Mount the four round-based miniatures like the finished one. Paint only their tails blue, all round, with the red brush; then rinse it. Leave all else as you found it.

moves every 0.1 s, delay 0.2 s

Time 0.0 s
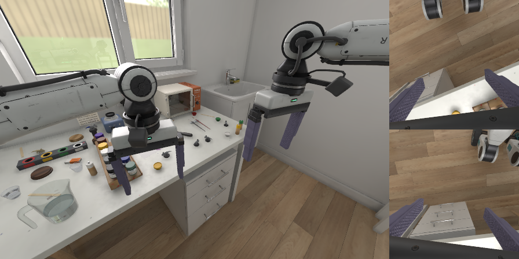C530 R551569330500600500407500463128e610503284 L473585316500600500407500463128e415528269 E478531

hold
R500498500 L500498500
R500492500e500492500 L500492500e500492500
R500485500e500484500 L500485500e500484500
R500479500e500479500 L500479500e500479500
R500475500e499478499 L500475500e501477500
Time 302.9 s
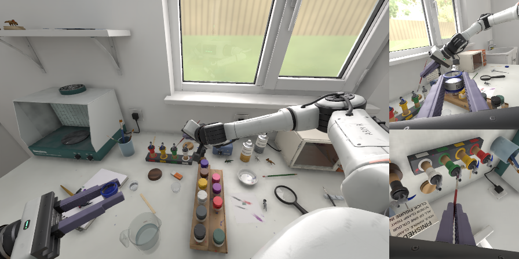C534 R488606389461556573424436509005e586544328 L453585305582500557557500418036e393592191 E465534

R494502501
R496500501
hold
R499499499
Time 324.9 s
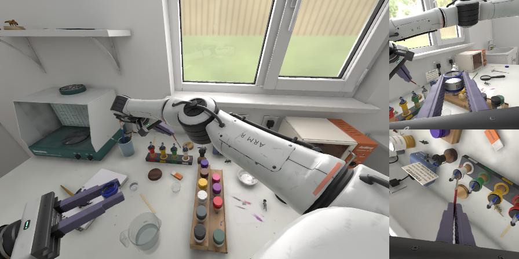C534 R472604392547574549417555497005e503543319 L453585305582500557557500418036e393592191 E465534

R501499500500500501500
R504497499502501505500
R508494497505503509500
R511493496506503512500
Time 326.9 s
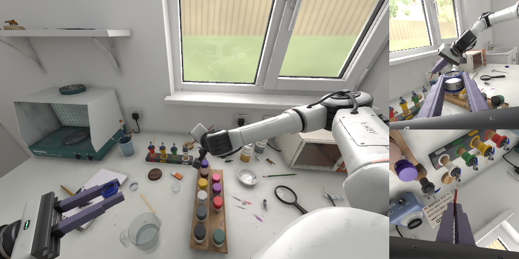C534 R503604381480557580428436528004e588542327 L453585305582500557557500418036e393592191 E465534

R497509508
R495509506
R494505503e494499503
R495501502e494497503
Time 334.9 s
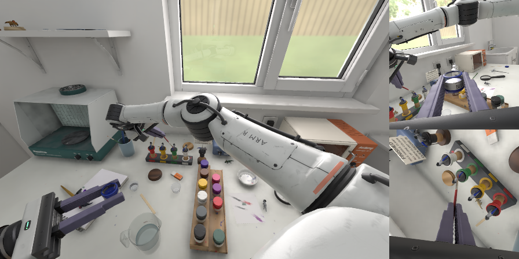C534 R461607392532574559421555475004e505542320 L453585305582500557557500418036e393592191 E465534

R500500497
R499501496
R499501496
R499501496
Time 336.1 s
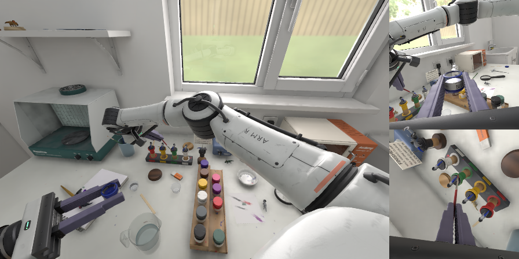C534 R459608387532574560420555475004e506541320 L453585305582500557557500418036e393592191 E465534

R494491506
hold
hold
hold
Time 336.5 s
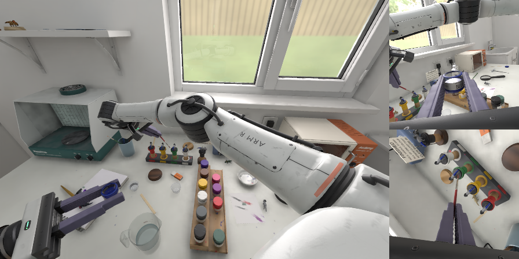C534 R457604389532574559420555475004e502541318 L453585305582500557557500418036e393592191 E465534

hold
hold
hold
hold
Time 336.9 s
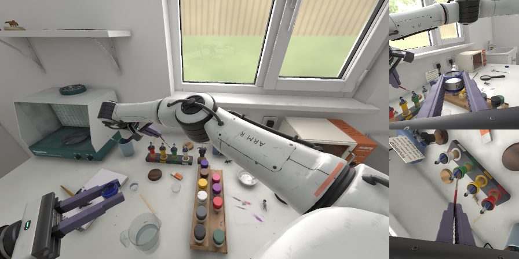C534 R457604389532574560420555475004e502541318 L453585305582500557557500418036e393592191 E465534

R500489500
R500480500
R500485500
R500495500
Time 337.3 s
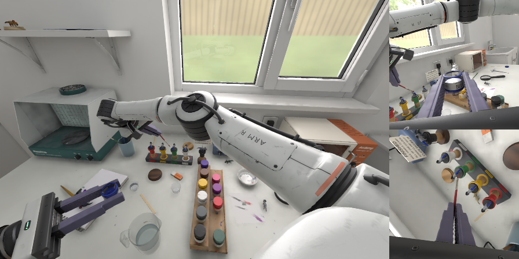C534 R457601389532574560420555475004e502540318 L453585305582500557557500418036e393592191 E465534

hold
hold
B500500501
B499500509
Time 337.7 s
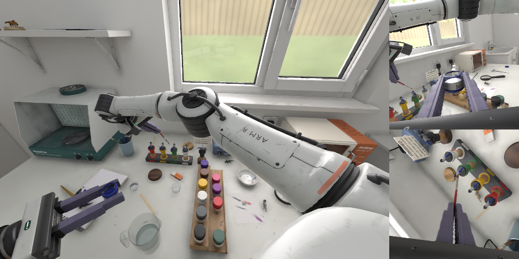C534 R457599389532574559420555475004e503538318 L453585305582500557557500418036e393592191 E465534

B499500522
R499500499 B498500528
B499500520
R501500500
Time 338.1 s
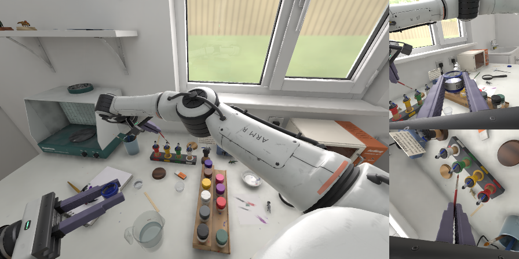C534 R457599389532574559420555475004e504538318 L453585305582500557557500418036e392592193 E465534

R502500501500500500500
R501500501
hold
hold
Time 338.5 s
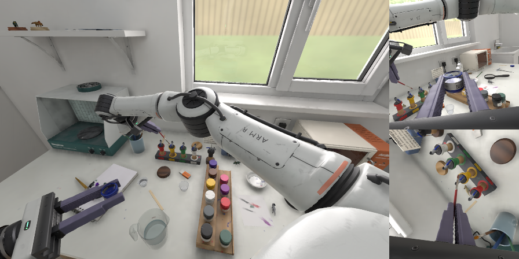C534 R457599389532574560420555475004e502538318 L453585305582500557557500418036e393592191 E465534

hold
R494503489497495505500
R488505477494489510500
R487504471493486513500
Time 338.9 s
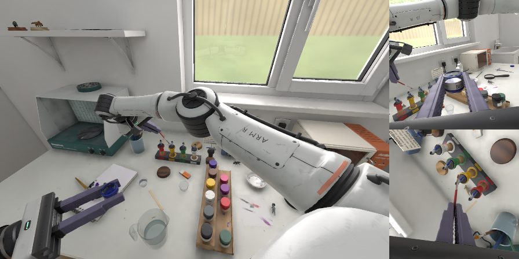C534 R456599389531574559420554474004e503538318 L453585305582500557557500418036e393592191 E465534

R482506463491483517500
R478507455490480520500
R477510450490478521500
R476515448490477522500
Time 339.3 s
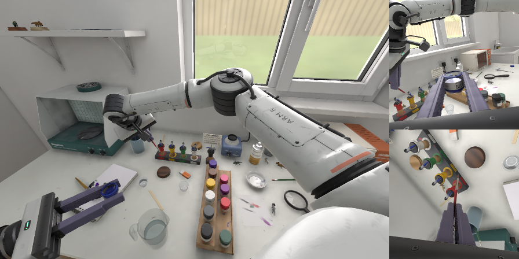C534 R449602374499584555420532450004e520530328 L453585305582500557557500418036e393592191 E465534

R479522456492481519500
R487531472495488512500
R494528486498494506500
R498514495
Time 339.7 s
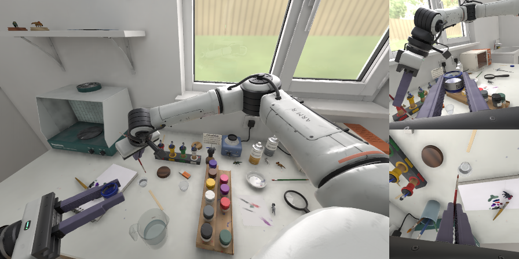C534 R440609355461584539433503426004e538534334 L453585305582500557557500418036e393592191 E465534

hold
hold
R493505508
R486510514
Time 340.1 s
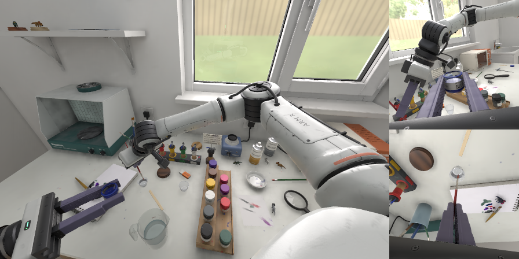C534 R439615352457583536436500423004e540539335 L453585305582500557557500418036e393592191 E465534

R489518509
R496523503
R500521500
R501516500
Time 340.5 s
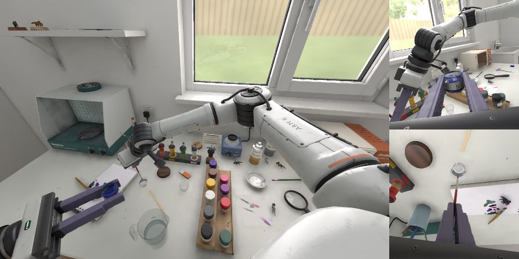C534 R435621356458583536436500424004e536542334 L453585305582500557557500418036e393592191 E465534

R500508503
R500503504
R498500501
R496500497
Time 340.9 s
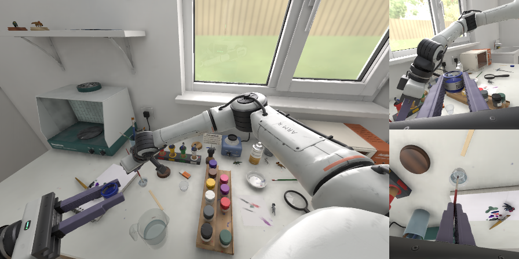C534 R435627357457583537436500424004e535546334 L453585305582500557557500418036e393592191 E465534

R498500495
R502500494
R506499498
R506499503
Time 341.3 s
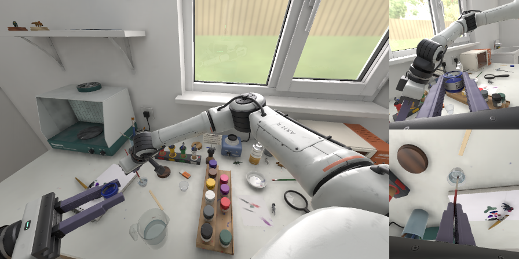C534 R435627356457583537436501424004e534546334 L453585305582500557557500418036e393592191 E465534

R502500506
R497500506
R494500502
R494500497
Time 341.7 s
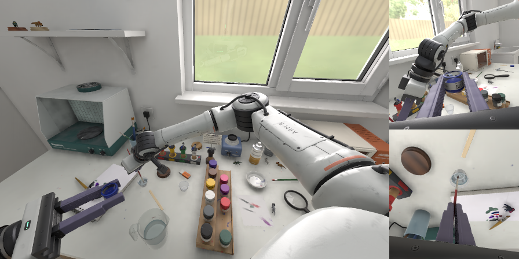C534 R436627357457583536436500424004e536546334 L453585305582500557557500418036e393592191 E465534

R498500494
R503500494
R506500498
R506500503
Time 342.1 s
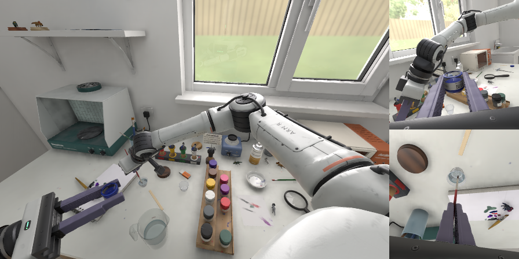C534 R435627356457583537436501424004e534546334 L453585305582500557557500418036e393592191 E465534

R502500506
R497500506
R494500502
R494500497
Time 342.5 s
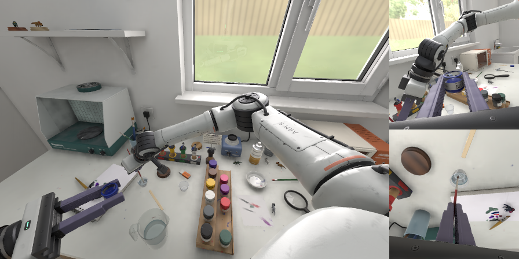C534 R436627357457583536436500424004e536546334 L453585305582500557557500418036e393592191 E465534

R498500494
R503500494
R506500498
R506500503
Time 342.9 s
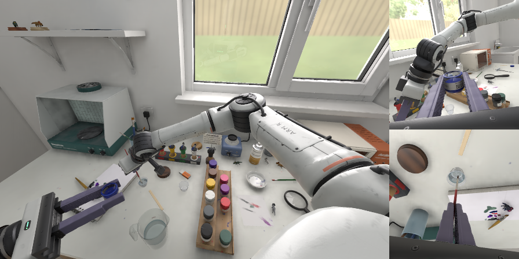C534 R435627356457583537436501424004e534546334 L453585305582500557557500418036e393592191 E465534

R502500506
R497500506
R494500502
R494500497
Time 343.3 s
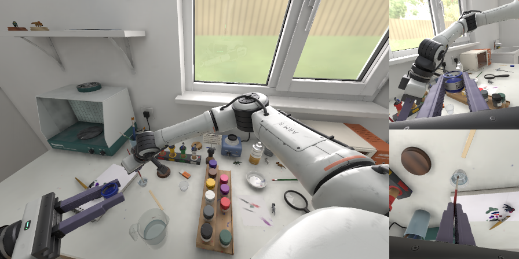C534 R436627357457583536436500424004e536546334 L453585305582500557557500418036e393592191 E465534

R498500494
R503500494
R506500498
R506500503
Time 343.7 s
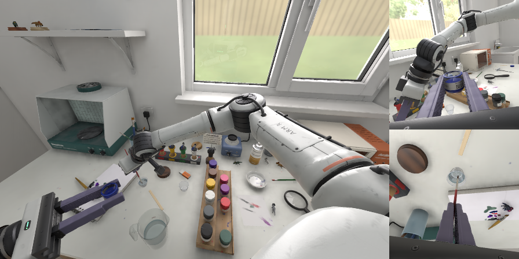C534 R435627356457583537436501424004e534546334 L453585305582500557557500418036e393592191 E465534

R502500506
R497500506
R494500502
R494500497
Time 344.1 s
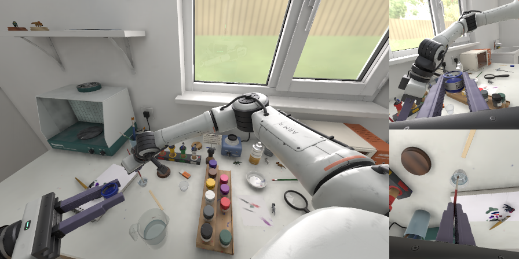C534 R436627357457583536436500424004e536546334 L453585305582500557557500418036e393592191 E465534

R498500494
R503500494
R506500498
R506500503
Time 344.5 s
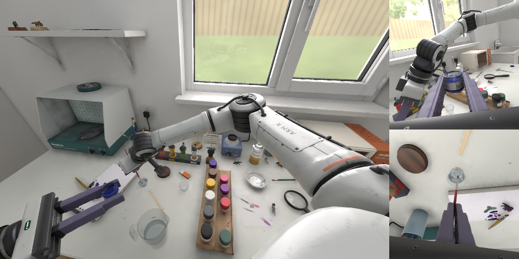C534 R435627356457583537436501424004e534546334 L453585305582500557557500418036e393592191 E465534

R502500506
R497500506
R494500502
R494500497
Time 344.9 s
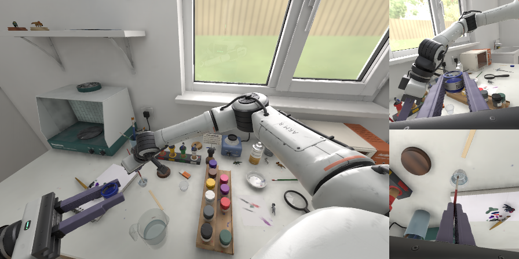C534 R436627357457583536436500424004e536546334 L453585305582500557557500418036e393592191 E465534

R499500494
R503500494
R506500498
R506499502
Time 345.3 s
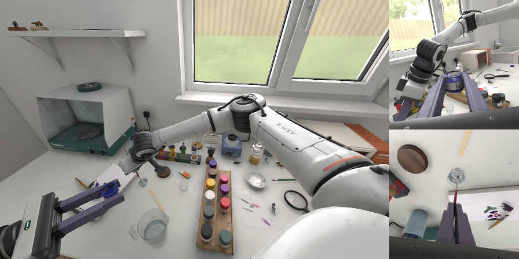C534 R435627356457583537436501424004e534546334 L453585305582500557557500418036e393592191 E465534

R501497504
R496493502e498492500
R496479500
R499468500
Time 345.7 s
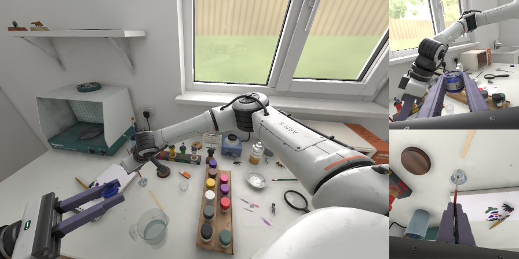C534 R436626356457583536436500424004e536546334 L453585305582500557557500418036e393592191 E465534

R501477500
hold
hold
hold
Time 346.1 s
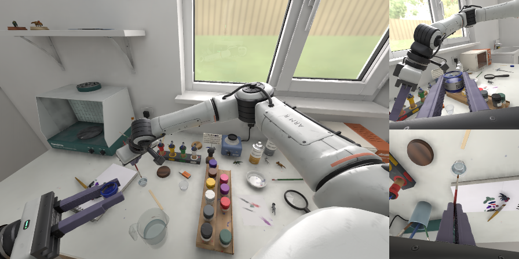C534 R435616356457583536436500424004e536539334 L453585305582500557557500418036e392592191 E465534

R500486500
R500472500
R500462500
R500459500
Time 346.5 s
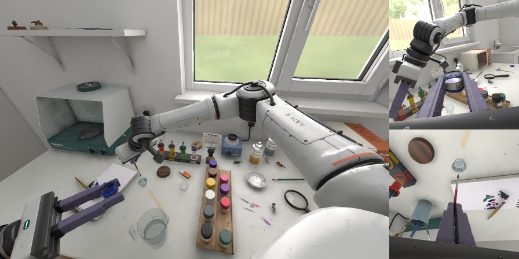C534 R435612356457582537436500424004e537538334 L453585305582500557557500418036e393592191 E465534

R500465500
R500476500
R500489500
hold
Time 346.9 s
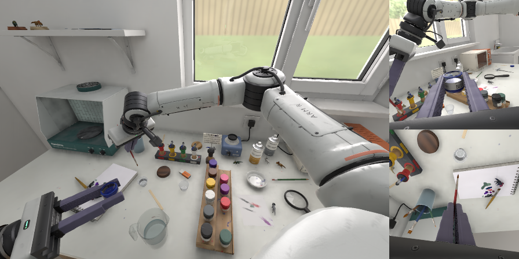C534 R435596356457583536436500423004e539531334 L453585305582500557557500418036e393592191 E465534

hold
R500500500
hold
B500500497
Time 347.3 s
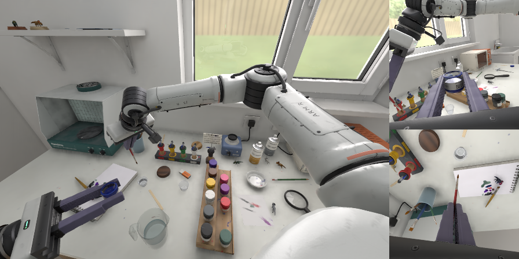C534 R435594356457583537436501424004e539529333 L453585305582500557557500418036e393592191 E465534

B500500489
B500500477
B500500465
R501500501 L501500501 B500500454
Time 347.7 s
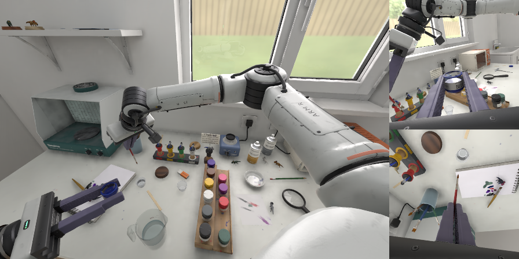C534 R436594356457583537436501424004e538529334 L453585305582500557557500418036e393592190 E465534

B500500445
L501500500 B500500438
R501500500 L501500500 B500500432
B500500427
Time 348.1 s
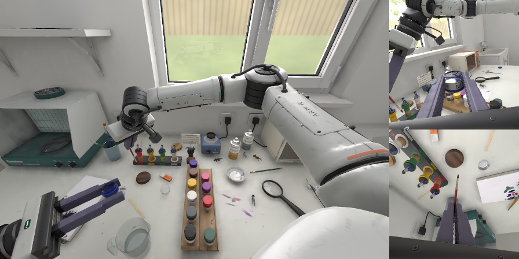C534 R436594356457583537436500424004e536529334 L453585305582500557557500418036e393592189 E465534

B500500425
B500500425
R500500500 B500500426
B500500430
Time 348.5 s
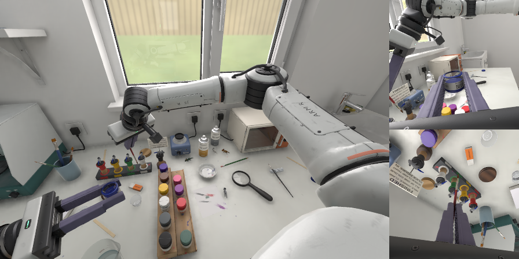C534 R436594356457583536436500424004e536529334 L453585305582500557557500418036e393592188 E465534

B500500436
B500500444
R499500499 B500500452
B500500462
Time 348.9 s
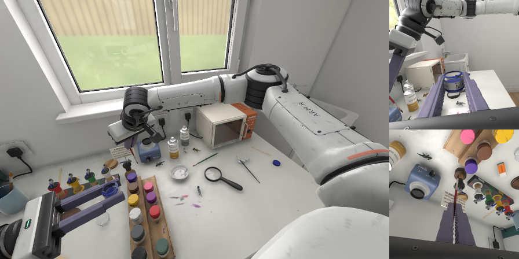C534 R436594356457583536436500423004e537529334 L453585305582500557557500418036e393592189 E465534

B500500474
R499500500 L499500499 B500500486
R498500499 L498500499
hold
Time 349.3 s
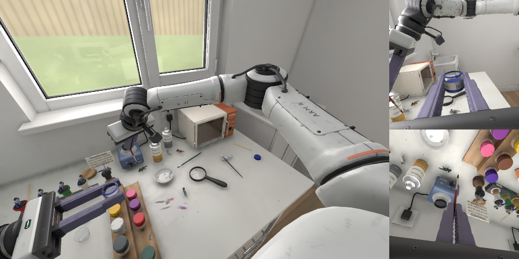C534 R436594356457583536436500423004e539529334 L453585305582500557557500418036e393592191 E465534

hold
hold
hold
R515503504495511504500
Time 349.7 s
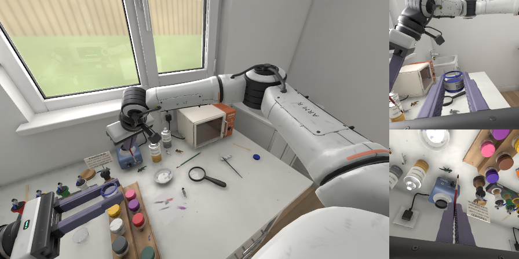C534 R435594356457583537436501424004e539529333 L453585305582500557557500418036e393592191 E465534

R532507509490523509500
R545510513487531514500
R552511514484537516500
R555512515483539517500
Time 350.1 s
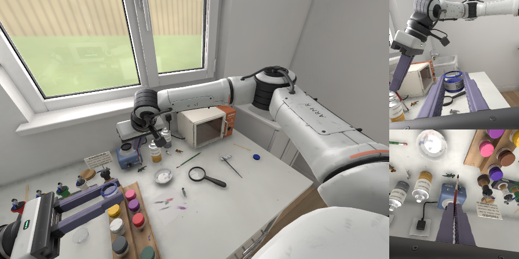C534 R445596359458582538420487441004e545531334 L453585305582500557557500418036e393592191 E465534

R555513515483540518500
R555513515483540519500
R555512516484539519500
R554512516484539519500
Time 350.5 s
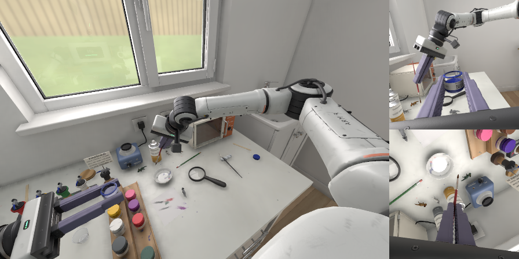C534 R469601365459581542411455501004e568538334 L453585305582500557557500418036e393592191 E465534

R554512515484539520500e545509479
R555512515485539520500e543505476
R555513515484539520500
R555512515485539521500
